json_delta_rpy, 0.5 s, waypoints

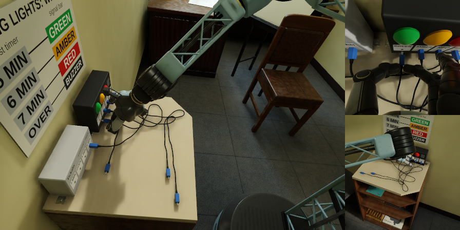R 903 -101 42, 58 1 -82, 13 -99 8, 5, tips 0 -17 159, 30 95 176, 0 11 161, -30 94 176. Camera 625 364 628, 7 -70 -71, -97 -21 11

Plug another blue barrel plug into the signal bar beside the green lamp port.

{"arm": {"position": {"x": 15.1, "y": 0.9, "z": 1.0}, "rotation": {"roll": 0.1, "pitch": 0.0, "yaw": -0.8}, "grip": 0.00, "thumb": {"thumb_x": 0.0, "thumb_y": 11.9, "thumb_z": -7.2}, "index": {"index_x": 0.0, "index_y": -0.6, "index_z": 0.5}, "middle": {"middle_x": 0.0, "middle_y": -17.9, "middle_z": -11.0}, "ring": {"ring_x": 0.0, "ring_y": 0.9, "ring_z": 0.2}}}
